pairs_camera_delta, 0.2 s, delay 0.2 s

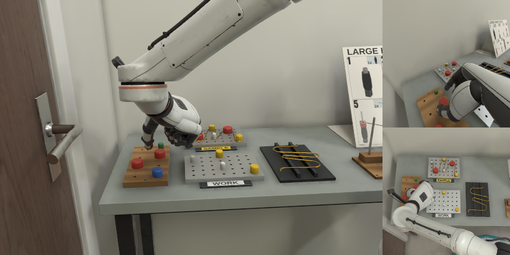R -79 32 850, -33 62 71, 78 -24 57, 30, tips 21 31 177, 21 102 179, 9 62 105, -14 57 94, -30 56 84. Camera 1196, -3 -94 -33

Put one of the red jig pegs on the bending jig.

position x=-3 y=+11 z=+4 rotation rx=+0.3 ry=-0.5 rz=+0.4 grip=-1 thumb thumb_x=+0 thumb_y=+0 thumb_z=+0 index index_x=+0 index_y=+0 index_z=+0 middle middle_x=+0 middle_y=+0 middle_z=+0 ring ring_x=+0 ring_y=+0 ring_z=+0 little little_x=+0 little_y=+0 little_z=+0
